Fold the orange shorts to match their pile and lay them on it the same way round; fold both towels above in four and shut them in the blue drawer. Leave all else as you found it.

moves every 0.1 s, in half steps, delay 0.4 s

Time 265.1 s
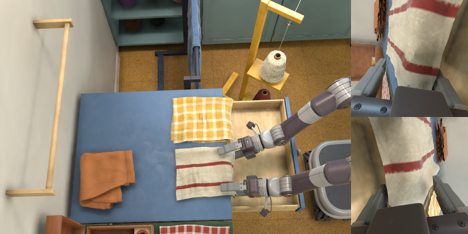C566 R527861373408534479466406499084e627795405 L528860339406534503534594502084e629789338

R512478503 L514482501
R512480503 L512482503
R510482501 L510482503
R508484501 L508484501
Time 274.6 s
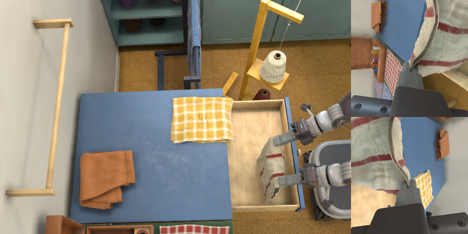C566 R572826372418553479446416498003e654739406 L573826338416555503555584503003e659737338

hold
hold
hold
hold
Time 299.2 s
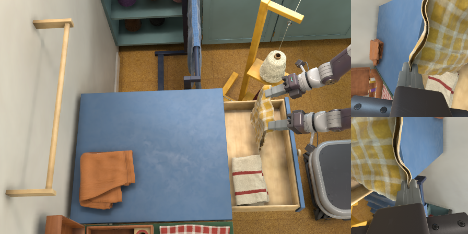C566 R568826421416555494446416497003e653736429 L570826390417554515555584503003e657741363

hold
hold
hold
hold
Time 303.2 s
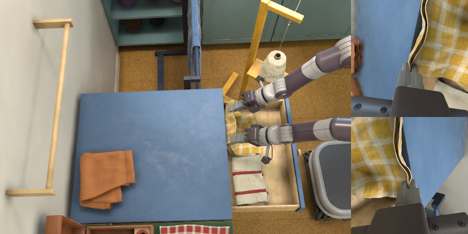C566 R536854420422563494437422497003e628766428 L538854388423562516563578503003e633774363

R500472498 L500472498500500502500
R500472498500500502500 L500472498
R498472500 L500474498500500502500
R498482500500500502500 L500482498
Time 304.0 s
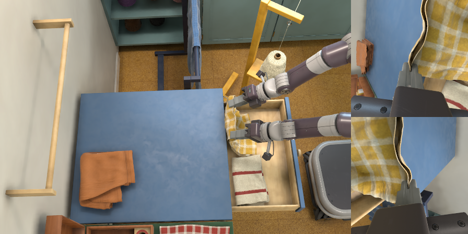C566 R535843420421561494439421497003e631759428 L537843388421560515561580503003e634766363

hold
R506480499 L506480499500500502500
R508462499500500502500 L508462499
R512456499500500504500 L512456499500500502500
R516460499500500504500 L516460499500500504500
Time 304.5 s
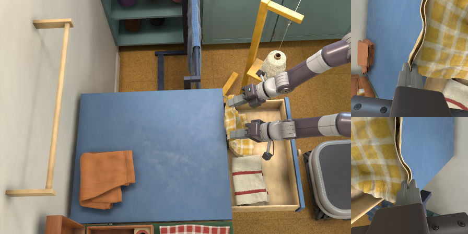C566 R535842420420560494440420497003e631759428 L536842388421559515560580503003e635765362

R518464500 L520464500
R522466500500500502500 L522466500500500502500
R528468501500500504500 L528468501498500502500
R534470501 L534468501498500504500
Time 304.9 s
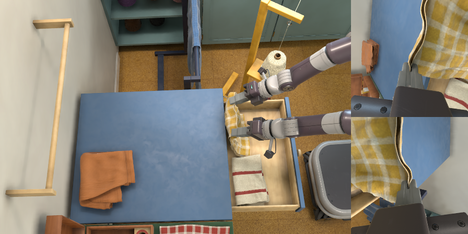C566 R536836420419559494441419497003e634754428 L538836388420558515559580503003e636761362

R542470500500500502500 L542470500500500504500
R548472500500500504500 L548474500
R550478499 L550480501500500502500
R548486502500500502500 L548486502
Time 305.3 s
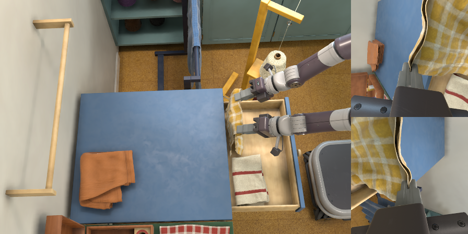C566 R541829420418557494443418497003e638748429 L542829389419557515558582503003e641753362

R544492502 L544492502500500502500
R540498500 L540496500
R538498501e506494499 L538498501e524492498
R538498501e522492502 L538500501e512500499
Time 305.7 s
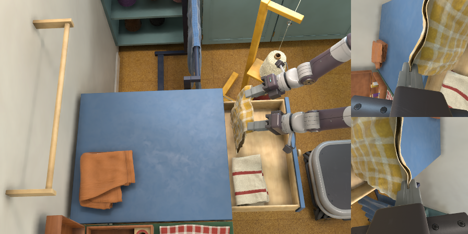C566 R551824421417555494445416497003e645741429 L552824389418554515555583503003e647746362

R538498501e516500501 L538500501e520490500
R536500501e520494502 L536498501e510494499
R534500501e508498501 L534498501e516490501
R534502501e516494501 L534500501e508496499
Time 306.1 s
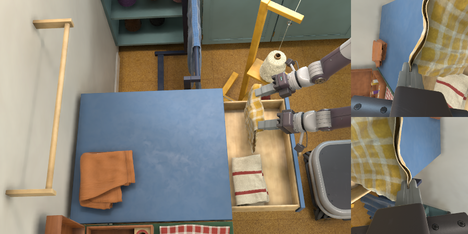C566 R559823421416555494446416497003e650737429 L561823389417554515555584503003e653742362

R532500501e508498501 L534502501e514494501
R530502499e514496501 L530502501e506498501
R520500498 L518500500
R508500499
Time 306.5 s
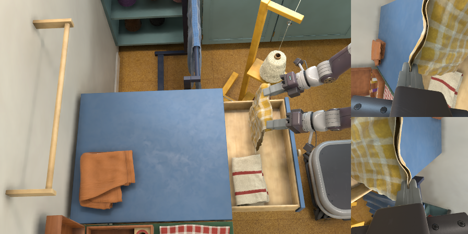C566 R567823421416555494445416497003e655735429 L568823390417554515555584503003e657740362

hold
hold
hold
hold
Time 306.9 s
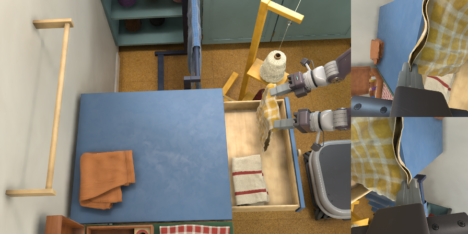C566 R573824422416555494446416497003e658734430 L574824390417554515555584503003e659738363

hold
hold
hold
R492500499e482498500 L492502501
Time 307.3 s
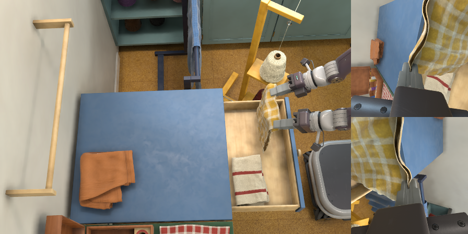C566 R572824422417555494445416497003e658734430 L574824390417554515555584503003e659738363

R480504500e474504500 L482506500
R474508500e474510500 L474508500
R474510500e480514500 L474510500500502498500
R476508500500500498500e482514500 L476506498
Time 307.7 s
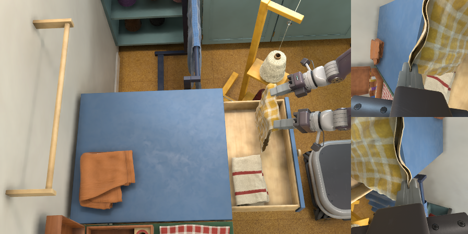C566 R572824422417555494445416497003e658734430 L574824390417554515555584503003e659738363

R476508500e480516500 L476508498
R474508498e480518500 L474510498e486512501
R472512499 L472512499e474518504
R472514499500500498500 L472514499500500498500e474518502
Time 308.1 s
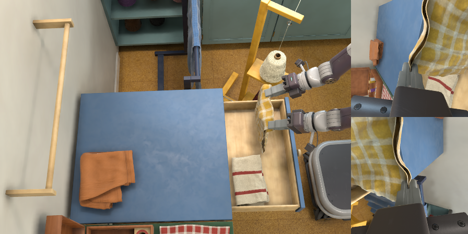C566 R567826422417555494445416497003e653736429 L569826390418555515556583503003e655740363

R472516499 L472516499e476520502
R472516499500500498500 L472516499e478526502
R470518499e486514499 L470516499502500498500e478530500
R470520499500500498500 L470520497
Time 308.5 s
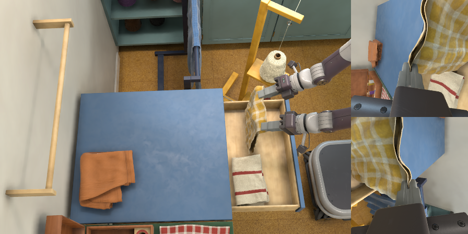C566 R561828422417556494444417497003e648739429 L562829390418555516556583502003e651744363

R468520497 L470520497500500498500
R470522497500500498500 L470522497
R470522499 L470522497500500498500
R470524499500500498500 L470524499
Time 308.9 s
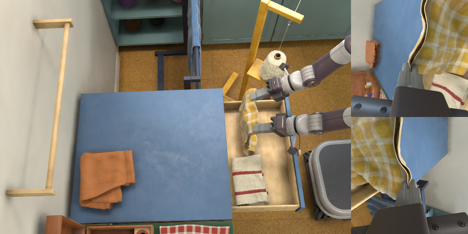C566 R554833421418557494443418497003e643744429 L556833390419557516558582503003e646749363

R470524497502500498500 L468524499500498498500
R468524497502500498500 L468526497500498496500
R470524499500500496500 L470526497
R476524498 L476524498502500498500
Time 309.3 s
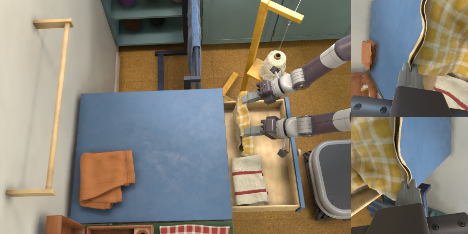C566 R547838421419559494441419497003e637750429 L548838389420558516559581502003e641756363

R484526499500500498500 L484524497
R490524499500500498500 L492522499500500498500
R496522500 L496522498
R500522500 L498522500
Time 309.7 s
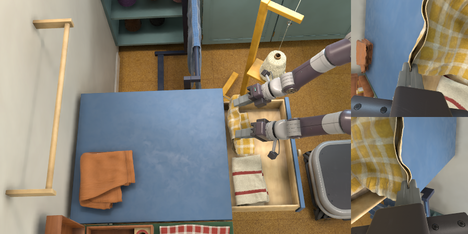C566 R539844421421561494439420497003e632758428 L541844389421560515561579503003e636764363

R500522498500500498500 L500522498502500498500
R500520498 L500522498
R502518500 L500518498
R502512500 L502510500
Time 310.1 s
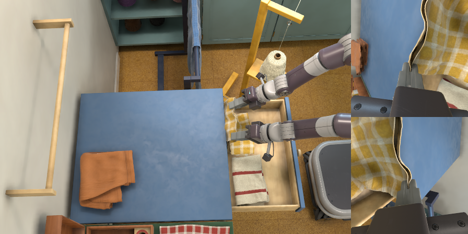C566 R536849421422562494438422497003e629763428 L538850389422561515562578503003e633769363

R502502500 L504502500
hold
hold
hold
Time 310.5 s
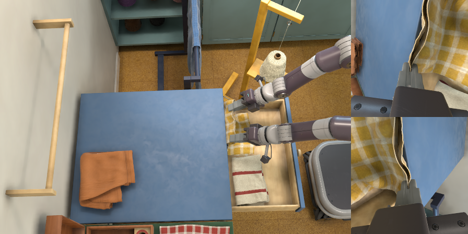C566 R536854420422563494437422497003e628767428 L537855389423562515563578503003e632774363

R508508499501500494500 L508508499500500496500
R516518499501500490500 L516518499499500492500
R520522500501500490500 L520524500499500492500
R520522500501500490500 L520524500501502492500
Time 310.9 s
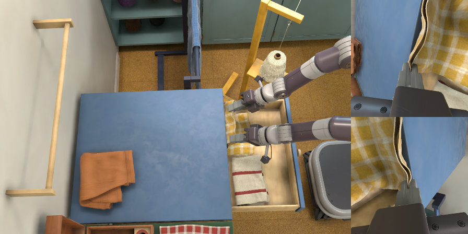C566 R536855420422563494437422497003e628767428 L537855389423562515563578503003e632774363

R520522500501500488500 L522524500501500492500
R522522500501500488500 L522522498501500492500
R522522500499500490500 L524522500499500492500
R522522500499500490500 L524520500499500490500
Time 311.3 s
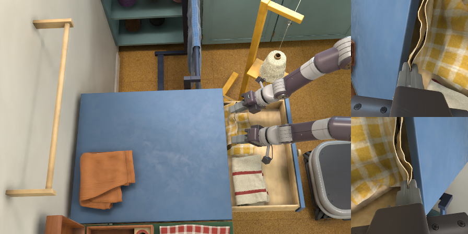C566 R539859421426568495433426497003e627768428 L540859389426565515566575503003e632775364

R524522500501500488500 L526522500501500490500
R524520500501500488500 L526522500501500490500
R522520500501500488500 L526520500501500492500
R522520500501500490500 L524520500501500492500
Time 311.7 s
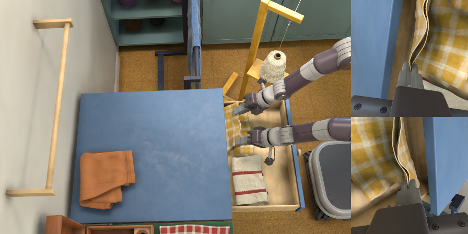C566 R543864421432573495427432497003e627769428 L544864389430570516571570503003e632776364

R520520500501500490500 L522520500499500492500
R518518500499500492500 L520520498499500494500
R516518501499500492500 L518518498500500496500
R516516501501500492500 L518518498502500496500
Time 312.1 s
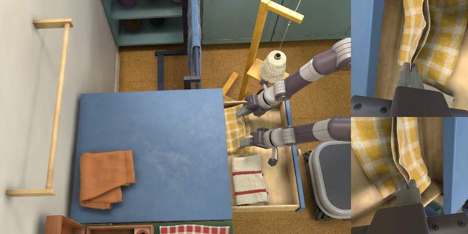C566 R547869421439579495421439496003e627770428 L550870390435574516576565504003e632776364

R514518501501500492500 L518518500501500494500
R514520501501500492500 L514518499
R512518501501500492500 L514518499500500496500
R512514501499500492500 L512516499500500496500
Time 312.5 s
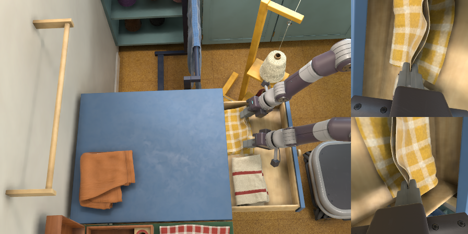C566 R551874421444583495417444496003e626771428 L553874390438577516578562504003e632778365

R508508501 L508508499500500496500
L504502500
hold
hold
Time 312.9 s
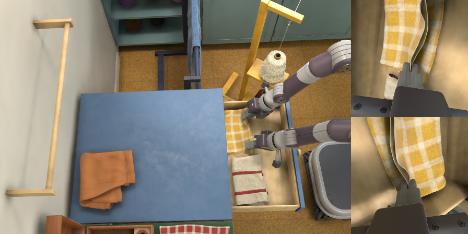C566 R553878421449586496414449496003e624773427 L556878390441579516580559504003e633780365

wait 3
L502498498
hold
hold
R502498500500500500521 L502498498500500500521
hold
hold
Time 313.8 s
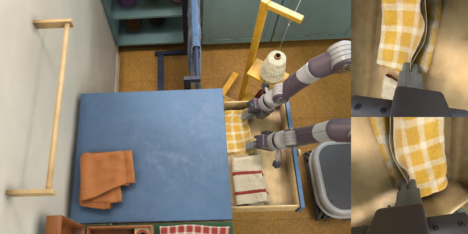C566 R554879421450587495414450496003e624773428 L556879390442580516581558504003e632780365

L502496500
hold
R504496502 L504496500
R504494502 L506494499
R504490500 L506492499
